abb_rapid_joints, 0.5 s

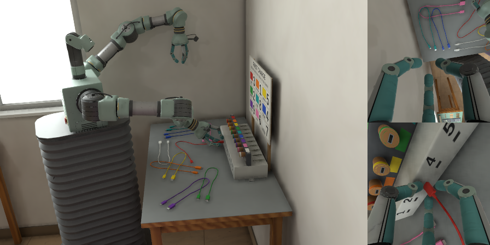R joints 85 21 -118 95 56 -92 -36, 651 -157 41, 75 -26 -61, -58 20 -79, 28, tips 0 -20 146, 20 11 147, -20 11 147. L joints 130 10 -134 44 -82 121 -110, 599 178 407, 0 0 -100, 0 -100 0, 30, tips 0 23 147, 20 -11 147, -20 -11 147. Torso joints 325. Camera -118 -1737 902, 32 86 -39, 93 -37 -7
T_ROB_R: MoveAbsJ [85.3,21.4,-117.8,95.3,55.6,-92.2,-35.5], vmax, fine, tool0;
T_ROB_R: g_MoveTo 27.9;
T_ROB_R: Set_thumb [0.0,-20.3,145.8];
T_ROB_R: Set_index [19.6,11.0,146.6];
T_ROB_R: Set_middle [-20.1,11.4,146.8];
T_ROB_L: MoveAbsJ [129.6,10.2,-133.7,43.8,-81.6,121.2,-110.0], vmax, fine, tool0;
T_ROB_L: g_MoveTo 29.6;
T_ROB_L: Set_thumb [0.0,22.8,146.9];
T_ROB_L: Set_index [19.6,-11.3,146.7];
T_ROB_L: Set_middle [-19.9,-11.5,146.6];
Set_torso [324.6];

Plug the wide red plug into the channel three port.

T_ROB_R: MoveAbsJ [90.9,21.6,-114.0,102.7,72.3,-98.5,-33.7], vmax, fine, tool0;
T_ROB_R: g_MoveTo 29.3;
T_ROB_R: Set_thumb [0.0,-24.3,147.2];
T_ROB_R: Set_index [18.5,10.5,146.1];
T_ROB_R: Set_middle [-19.0,10.9,146.4];
T_ROB_L: MoveAbsJ [129.7,10.3,-133.7,44.0,-81.5,121.1,-109.8], vmax, fine, tool0;
T_ROB_L: g_MoveTo 30.5;
T_ROB_L: Set_thumb [0.0,23.0,146.5];
T_ROB_L: Set_index [20.2,-11.8,146.7];
T_ROB_L: Set_middle [-20.1,-11.8,146.7];
